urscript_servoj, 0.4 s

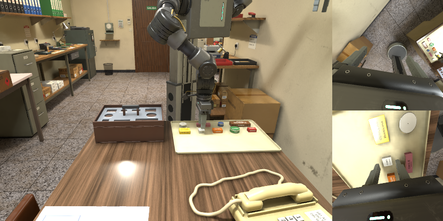R joints 69 44 -116 98 -51 -20 -96, 414 -337 50, 0 0 -100, -83 56 0, 44. L joints 142 31 -140 86 -77 44 130, 538 377 567, 0 0 -100, 0 -100 0, 110. Torso joints 912. Base. Camera 1045 -1031 489, -74 56 -37, 60 80 0
servoj([1.1980, 0.7759, -2.0199, 1.7066, -0.8886, -0.3467, -1.6815]) # right
rq_move(153) # right
servoj([2.4823, 0.5418, -2.4428, 1.5019, -1.3487, 0.7614, 2.2737]) # left
rq_move(0) # left
set_torso([0.912])
set_base([0.000, 0.000, 0.0000])

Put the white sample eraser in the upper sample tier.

servoj([1.1628, 0.7573, -2.0230, 1.6571, -0.8524, -0.3465, -1.7117]) # right
set_base([0.000, 0.000, 0.0005])
